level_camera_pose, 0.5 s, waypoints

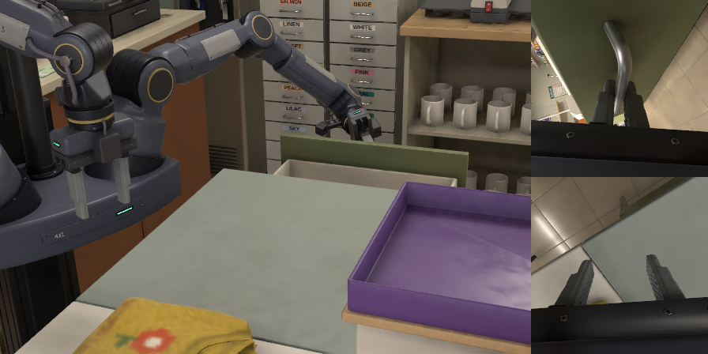R -258 472 1011, 0 100 0, 74 0 67, 59. L 228 684 1644, 25 34 -91, 16 91 39, 10. Base. Camera 760, -2 40 92, 100 4 0
R436618503500600500574500567059 L557671661525534409516591539010 B500500500

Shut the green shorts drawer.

L538671615525534409516591539000
